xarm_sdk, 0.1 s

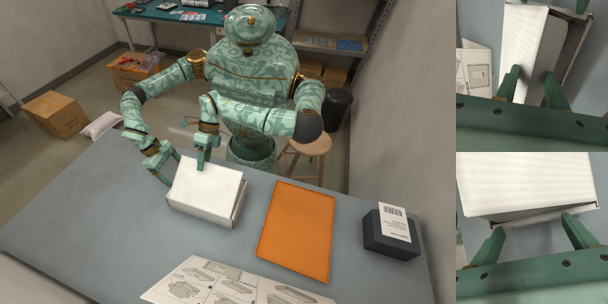R 570 -95 883, -5 48 -88, 100 9 0, 87. L 528 5 941, 53 5 -85, -85 -8 -53, 38. Base. Camera 896 297 1534, -58 -30 -75, -44 90 -3
right.set_servo_cartesian([570.2, -95.2, 883.0, -180.0, -28.8, 95.3])
right.set_gripper_position(672)
left.set_servo_cartesian([528.1, 4.8, 940.7, -148.1, -0.1, -84.8])
left.set_gripper_position(295)
base.move(0.0, 0.0, 0.0)

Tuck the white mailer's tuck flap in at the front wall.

right.set_servo_cartesian([569.9, -95.1, 875.6, -180.1, -28.0, 95.5])
right.set_gripper_position(678)
left.set_servo_cartesian([530.1, 5.5, 936.8, -145.6, 0.2, -84.8])
left.set_gripper_position(302)
base.move(0.0, 0.1, 0.0)
